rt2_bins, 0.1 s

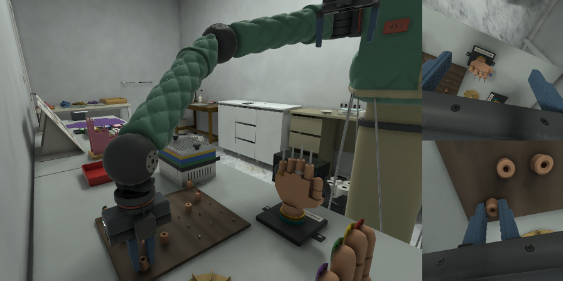R 987 -309 830, 0 0 -100, -98 19 0, 18. L 441 -134 1262, 0 0 -100, 0 100 0, 110. Base. Camera 1161 31 1167, -72 -64 -27, -66 75 -2

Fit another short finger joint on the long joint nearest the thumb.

0 128 129 132 128 128 128 255 128 128 128 128 128 128 0 128 128 128
